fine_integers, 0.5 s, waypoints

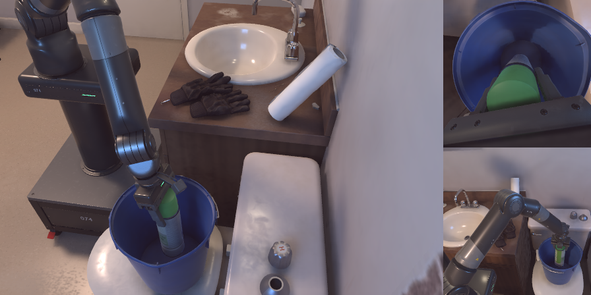R 496 482 287, 3 21 -98, 99 -16 -1, 65. Camera 992 699 1023, -71 -11 -70, -15 99 0
49633,48158,28742,-22740,-19401,-2382,6496

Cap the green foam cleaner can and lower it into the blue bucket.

49544,48085,20237,-22737,-19396,-2359,5832
